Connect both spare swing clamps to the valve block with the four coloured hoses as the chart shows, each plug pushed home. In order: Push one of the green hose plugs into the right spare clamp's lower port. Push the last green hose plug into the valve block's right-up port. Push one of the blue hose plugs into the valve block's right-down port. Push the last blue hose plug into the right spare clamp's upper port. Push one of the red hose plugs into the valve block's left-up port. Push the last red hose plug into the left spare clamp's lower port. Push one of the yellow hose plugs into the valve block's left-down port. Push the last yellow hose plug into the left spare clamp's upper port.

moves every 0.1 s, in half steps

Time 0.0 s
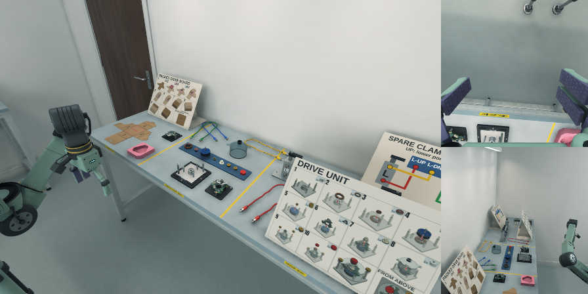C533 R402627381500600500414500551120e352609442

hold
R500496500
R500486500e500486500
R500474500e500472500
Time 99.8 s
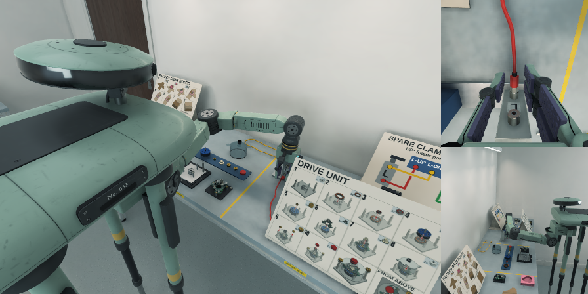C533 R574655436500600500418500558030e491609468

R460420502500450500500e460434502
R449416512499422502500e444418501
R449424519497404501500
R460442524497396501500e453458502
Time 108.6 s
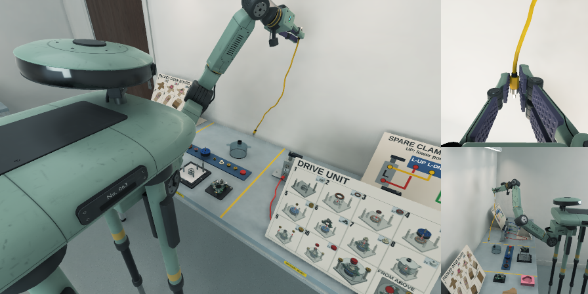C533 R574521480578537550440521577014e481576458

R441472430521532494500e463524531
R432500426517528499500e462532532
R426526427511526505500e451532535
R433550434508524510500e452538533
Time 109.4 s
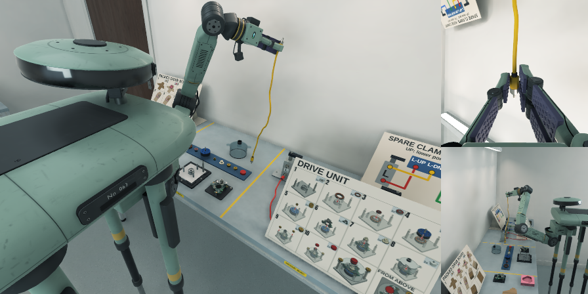C533 R549530455589534531465505594014e465587469

R464526464504510505500
R479520481
R493508493
hold
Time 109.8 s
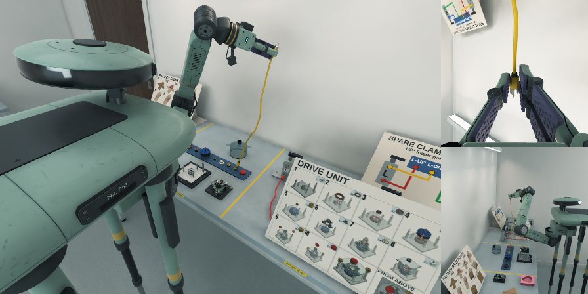C533 R545533451589535528469503595014e462589470

R501502498501500503500
hold
R500500500500500500500
hold
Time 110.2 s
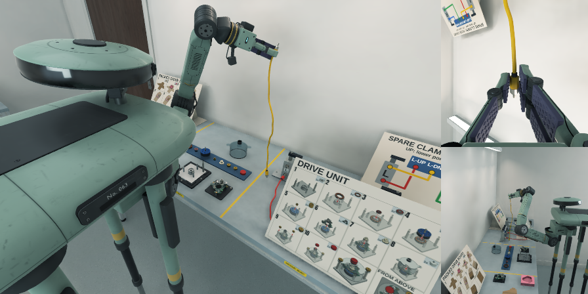C533 R545533451589535528469502595014e462589470

R500506500500502500500
R496526495501508503500
R497546486497512508500e485524512
R508560474493508514500e475506505
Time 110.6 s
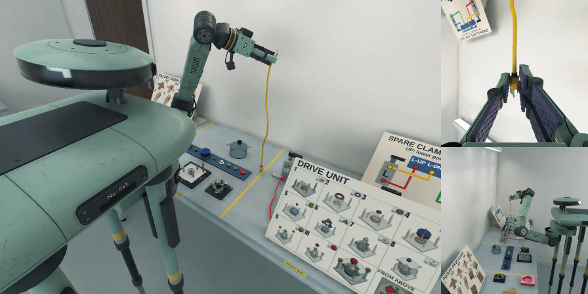C533 R545539449589538523474503596014e461592472

R520572458487506523500e489492498
R533590443483506529500e519496496
R539606434480508534500e527498496
R541614431479508539500e519490493
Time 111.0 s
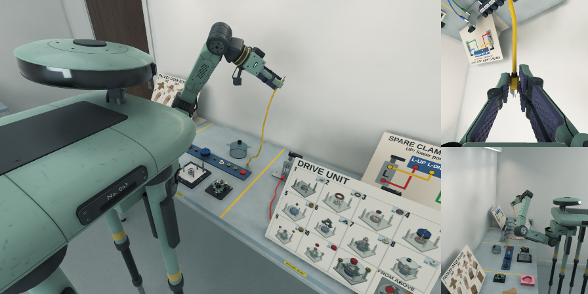C533 R552558438580558514476509597014e462592471

R539614430479508539500
R541612434479508539500
R549614441481508540500
R550614449483506539500
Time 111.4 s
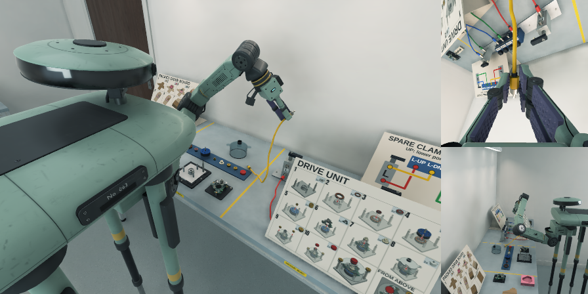C533 R562582425561580500478517596014e471592470

R553610456485504538500e573524488
R555606464485500538500
R561610469483498539500
R563606477487498537500
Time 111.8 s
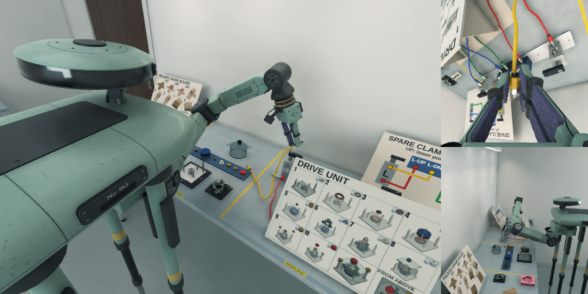C533 R574605418537593490472521594014e486596467

R564604480487498537500e565510471
R563602484487496534500e563508467
R563600484487494534500
R563600484488492533500
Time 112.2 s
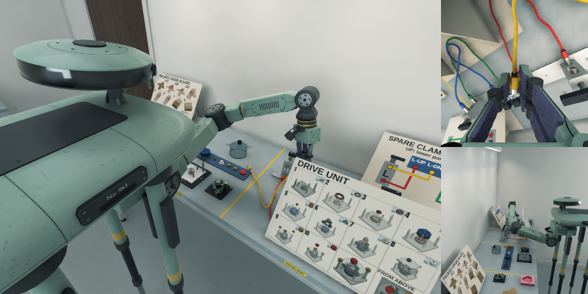C533 R587626415512597481464522591014e500600460

R563598482493484529500
R556592477501474520500
R551582474509462511500
R546576470517454507500
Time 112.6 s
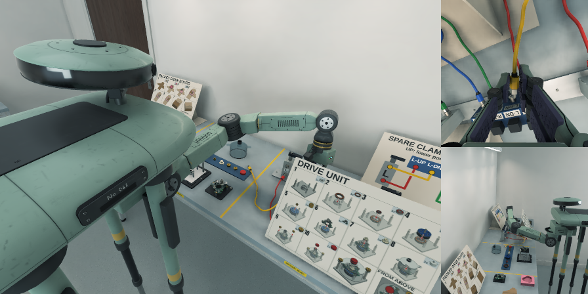C533 R598644410501599484444514581014e514606451

R542570470523450505500
R539566470526448505500
R530550477521458504500
R516528487512476501500
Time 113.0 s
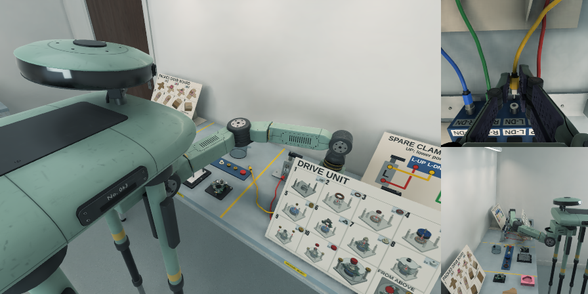C533 R605657404499600500420500561014e523607442

hold
hold
R500498500500500500500
hold
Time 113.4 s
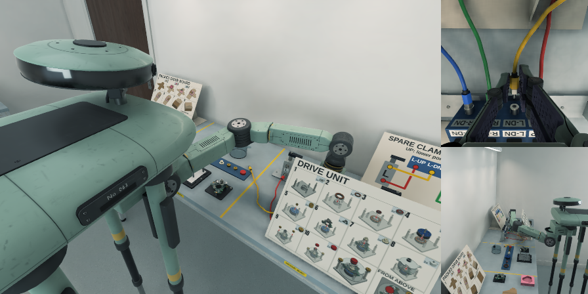C533 R605657404500600500419500559014e523607441

hold
hold
R504502508
R508504513
R512504515
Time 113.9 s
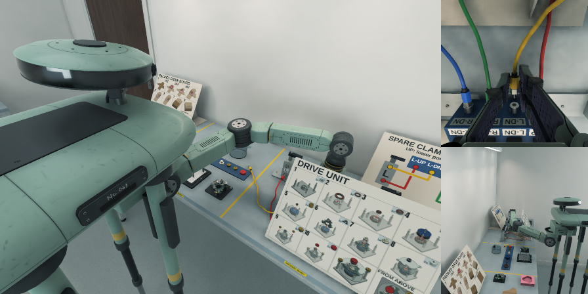C533 R606657406500600500420500559014e524607441

R513504513500498500500
R511502512
R508502510
R506500509
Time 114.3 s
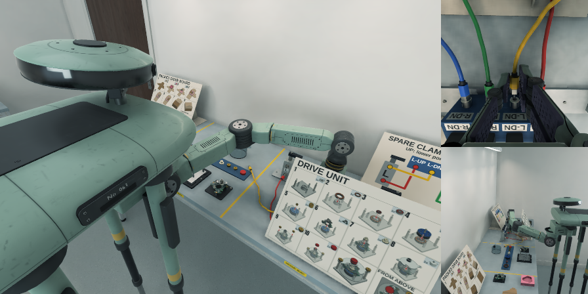C533 R608658408500600500419500559014e524608440

R508500510
R508500513
R510500514
R510500514
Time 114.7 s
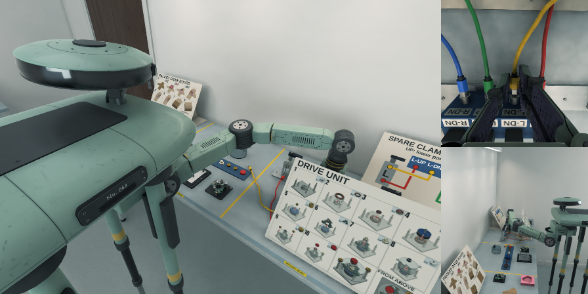C533 R609657410499600500419500559014e525608439

R512500515
hold
R509502511
R506502506
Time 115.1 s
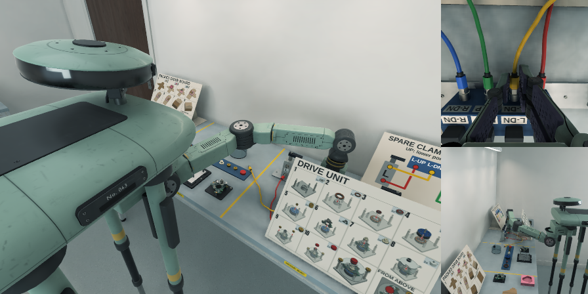C533 R610657411499600499419500559014e525608439

R503502502
R500500500
R499500497
hold
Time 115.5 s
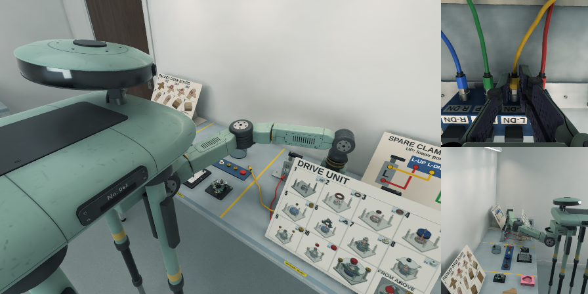C533 R610657411500600500419500559014e525608440

hold
hold
R498500499500500500516
hold
hold
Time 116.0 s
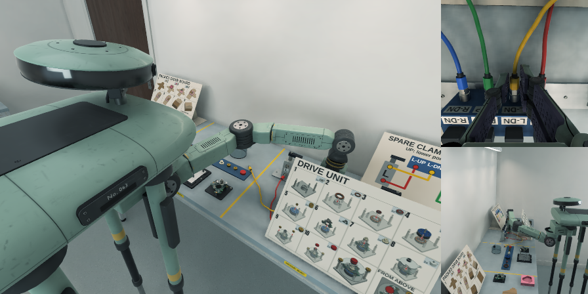C533 R610657411500600500419500559020e525608440

hold
hold
hold
R500496500
R496478495
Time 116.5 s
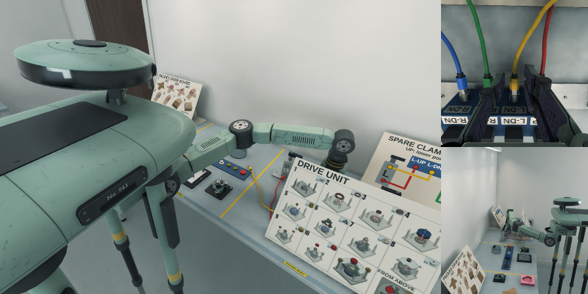C533 R610657411500600500419500559030e525608440

R487456494
R466434508499498502500
R445420528498494503500
R427418545496490502500
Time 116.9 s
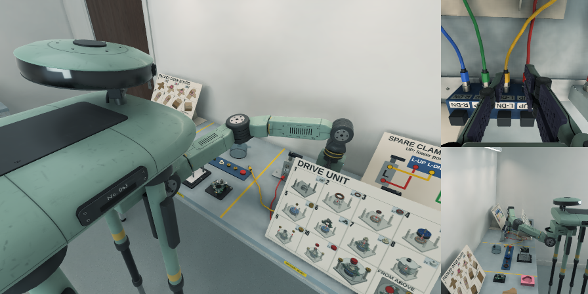C533 R603645412499600500418500557030e521602443

R414420554496486502500
R409438562497482501500
R403456570499476502500
R399482580499468502500
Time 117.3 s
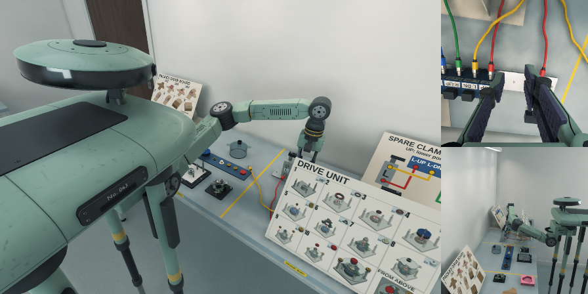C533 R585632424500600498411501546030e503595456

R402506584497462501500
R403522585499458502500
R405530586501458503500
R406532584501458503500
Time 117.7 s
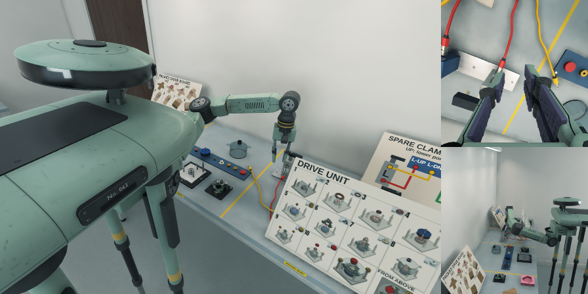C533 R565635441501600498402501520030e481596469

R409538583501460503500
R414548580501462503500
R426556571502466504500
R441554557503472502500
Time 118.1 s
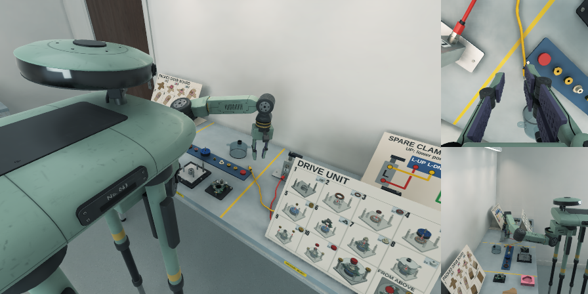C533 R547644457500600499400500493030e460601474

R461542537502480501500
R480526520
R494510508500496500500
hold
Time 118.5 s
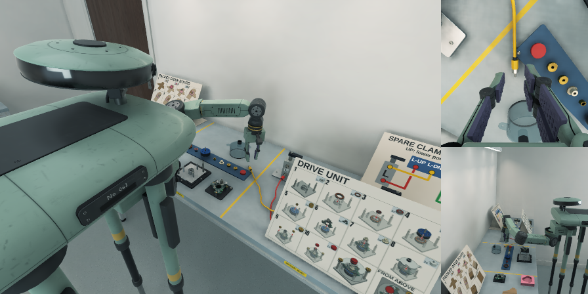C533 R542650462500600500401500484030e453603476

hold
R499522502502500501496
R499544502502500501493
R499558502
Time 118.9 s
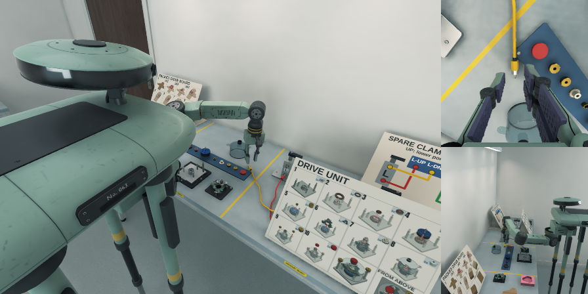C533 R541655462500600500401500483026e453605476

R501556503
R508542503
R518526502
R528510502
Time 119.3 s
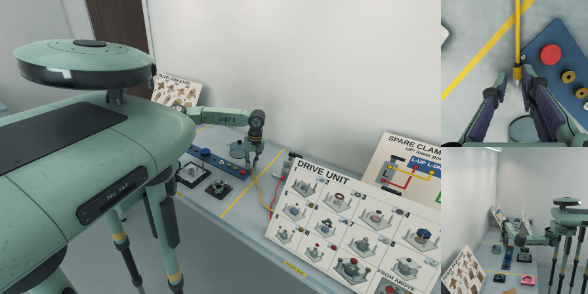C533 R543664463500600500401500483023e454609477

R532504499
R530506491
R525510483
R513508487
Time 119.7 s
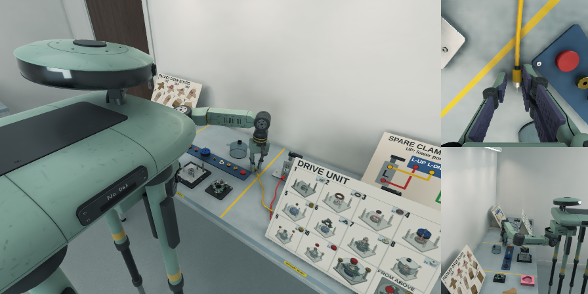C533 R549665461499600500401500484023e460610477

hold
hold
hold
hold
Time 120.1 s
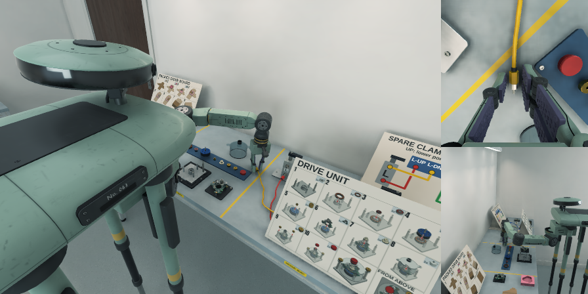C533 R549665461500600500401500483023e461610476

hold
R501502491498502499500
R503502485498504499500
R502502487500504500500
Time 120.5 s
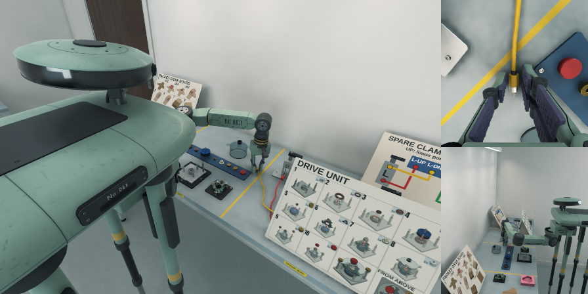C533 R550666459500600500401500485023e461610477

hold
hold
R500500500500500500484
hold
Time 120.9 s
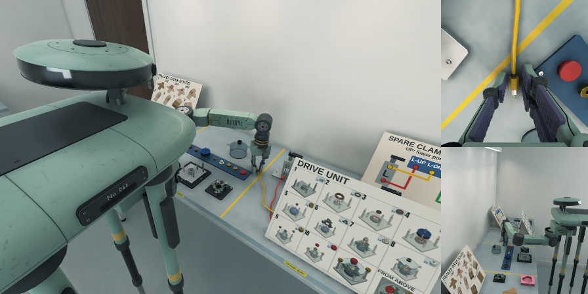C533 R550666458500600500401500486021e461610476

hold
hold
hold
hold
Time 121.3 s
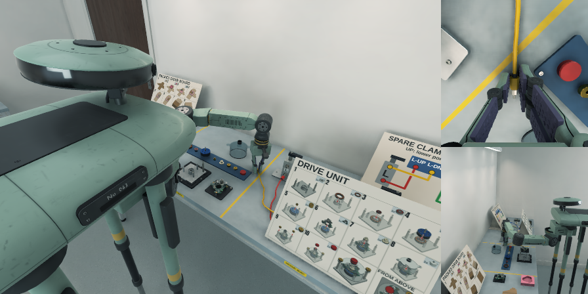C533 R550666458500600500401500486014e461610476

hold
hold
R501476498
R500450493500504500500
R499424468500522500500
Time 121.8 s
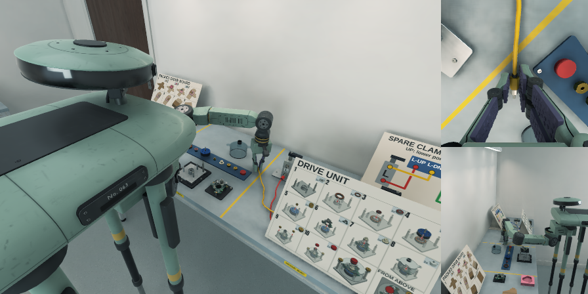C533 R550661458500600500401500487014e462608476

R502418439500542500500
R517422413500560500500
R536436399499570502500
R558462402499570502500
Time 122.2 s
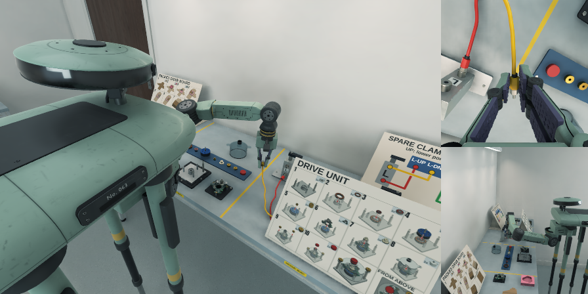C533 R553645442500600500403500525014e470601473

R574488417500562500500
R577508445500546500500
R564518473500530500500
R537516491
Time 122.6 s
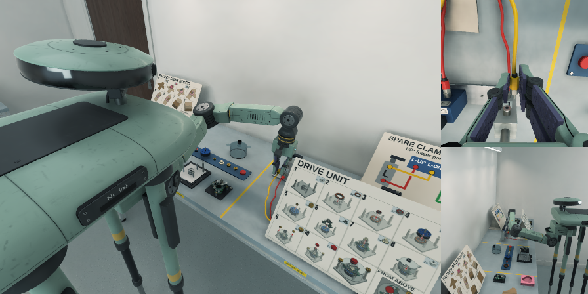C533 R568645430499600500417499556014e488602467

R513506502499504497500
hold
R499500502
hold
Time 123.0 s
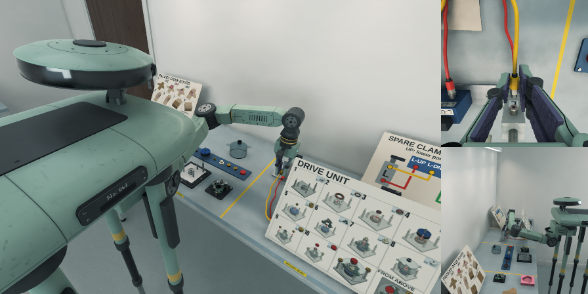C533 R570646430500600500418500558014e489602467

R504502505
R508504513
R512504518
R512504518500502500500
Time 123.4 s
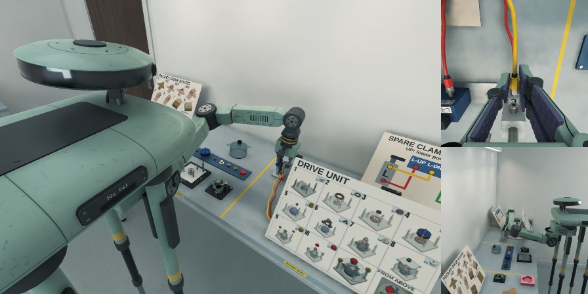C533 R571647432500600500418500558014e490603467

R510504514
R509502511
R508500510
R508500510
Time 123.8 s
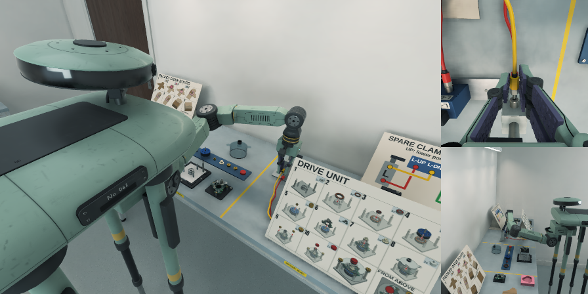C533 R573647434500600500419500559014e490603467

R508500510
R509500511
R510500514
R510500514
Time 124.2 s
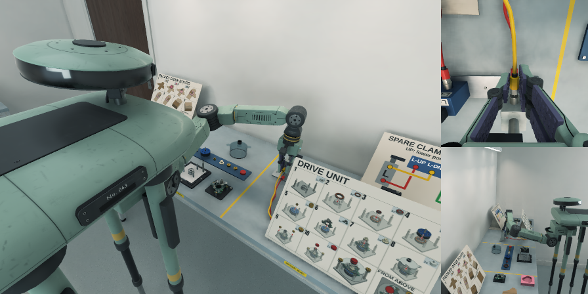C533 R574647436499600499419500559014e491603467

R510502514
R509502511
R506502506
R502502504
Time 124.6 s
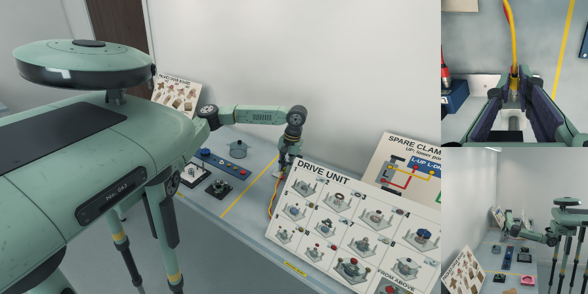C533 R575647437499600499419500559014e491604467

R502502501
R498500499
hold
R498500499
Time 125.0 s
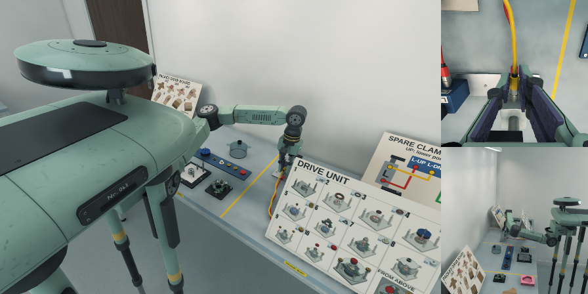C533 R574647437500600500419500559014e491603467

hold
hold
R498500499500500500516
hold
hold
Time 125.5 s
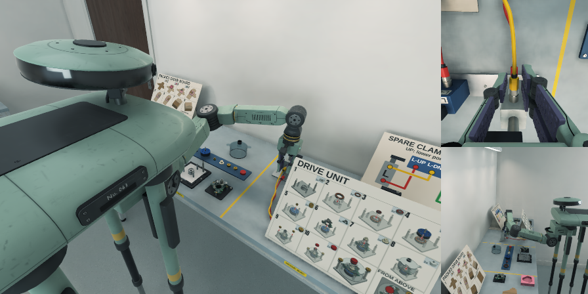C533 R574647437500600500419500559026e491603467

hold
hold
hold
R499494497
R496478495
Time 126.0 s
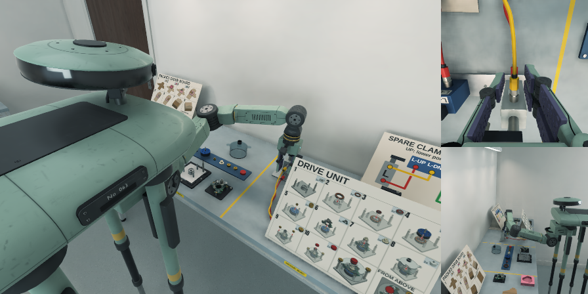C533 R574646436500600500419500559030e491603467

R489458488500502500504
R473440480500510500500
R458432472500520500508
R449428469500526500500
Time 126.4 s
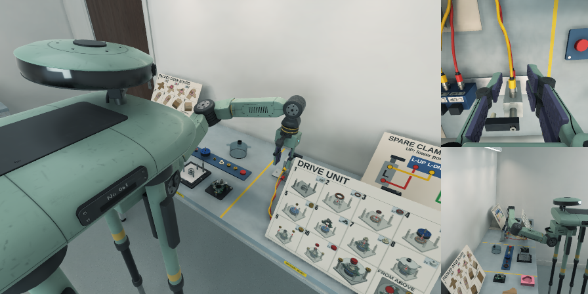C533 R568634432501600500425501566038e488598466

R447428465500528500506
R447432465501526503500
R450438467501524503504
R460448473499522502500
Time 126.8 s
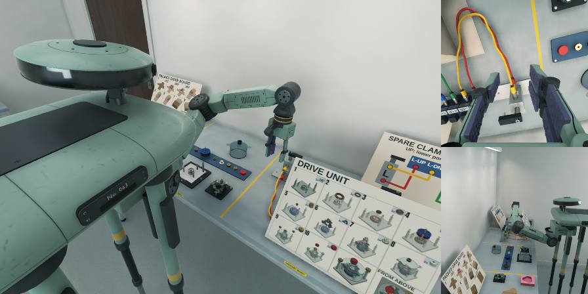C533 R558620425500600501438500578046e484592466

R471464483499516502500
R486484493
hold
hold
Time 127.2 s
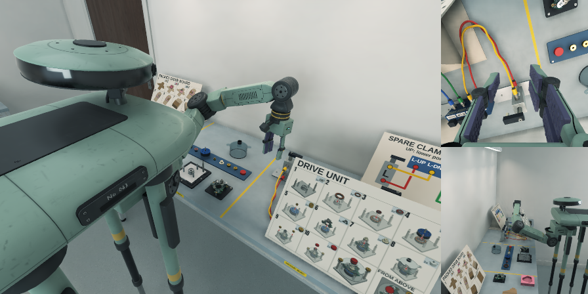C533 R555617423500600500442500581046e483590466

hold
hold
hold
hold
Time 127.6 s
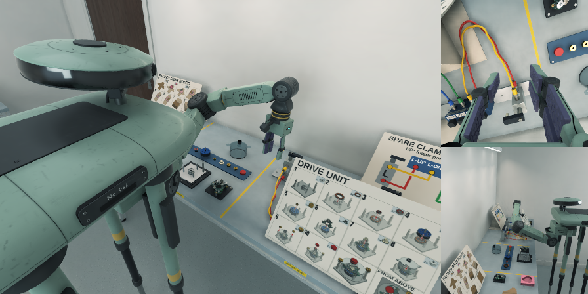C533 R555617423500600500442500581046e483590465

hold
hold
hold
hold
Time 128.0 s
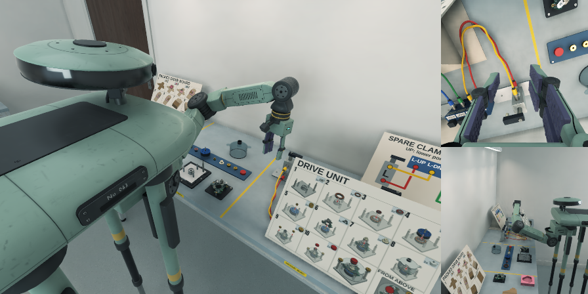C533 R555617423500600500442500581046e483590465

done
